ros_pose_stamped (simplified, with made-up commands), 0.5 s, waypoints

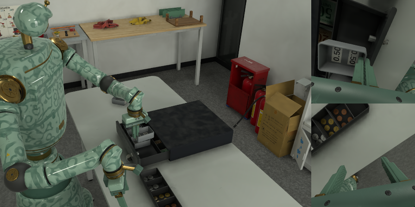R 539 -382 887, 21 3 -98, 16 -99 0, 80. L 506 9 868, -2 1 -100, -82 -58 1, 2. Base. Camera 734 -1100 1713, -10 85 -51, 99 12 0
right_pose: {position: {x: 0.5393, y: -0.3818, z: 0.8867}, orientation: {x: -0.991, y: -0.081, z: -0.106, w: 0.008}}
right_gripper: {position: 0.0795}
left_pose: {position: {x: 0.5064, y: 0.0093, z: 0.8684}, orientation: {x: 0.888, y: -0.459, z: -0.011, w: 0.002}}
left_gripper: {position: 0.0017}
base: {forward: 0.0000, left: 0.0000, turn_left: 0.000}

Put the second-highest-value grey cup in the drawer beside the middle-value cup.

right_pose: {position: {x: 0.5391, y: -0.3816, z: 0.8869}, orientation: {x: -0.991, y: -0.081, z: -0.106, w: 0.008}}
left_pose: {position: {x: 0.5188, y: -0.0085, z: 0.8473}, orientation: {x: 0.869, y: -0.496, z: -0.005, w: -0.001}}
left_gripper: {position: 0.0000}
base: {forward: 0.0000, left: 0.0002, turn_left: 0.000}
